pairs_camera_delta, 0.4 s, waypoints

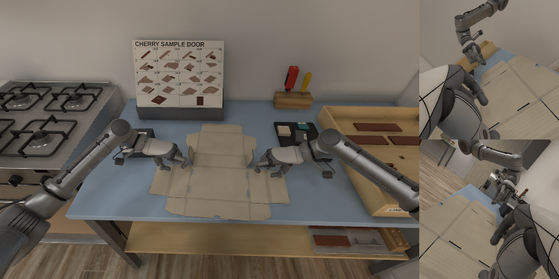R 200 126 732, -36 64 68, -93 -31 -20, 27, tips 15 21 122, 17 80 123, 7 47 80, -11 43 72. L -124 109 749, 35 68 64, -93 20 30, 27, tips 15 -21 122, 17 -81 123, 6 -47 80, -11 -43 71. Base. Camera 670, 0 -71 -70

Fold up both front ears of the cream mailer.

R: position x=+2 y=+79 z=-48 rotation rx=-0.8 ry=+3.4 rz=-3.9 grip=-1 thumb thumb_x=+0 thumb_y=+0 thumb_z=+0 index index_x=+0 index_y=+0 index_z=+0 middle middle_x=+0 middle_y=+0 middle_z=+0 ring ring_x=+0 ring_y=+0 ring_z=+0 | L: position x=-16 y=+78 z=-46 rotation rx=+0.2 ry=-3.5 rz=+3.9 grip=-1 thumb thumb_x=+0 thumb_y=+1 thumb_z=+0 index index_x=+0 index_y=+0 index_z=+0 middle middle_x=+0 middle_y=+0 middle_z=-1 ring ring_x=+0 ring_y=+0 ring_z=+0 | base forward=+0 left=+0 turn_left=+0.0
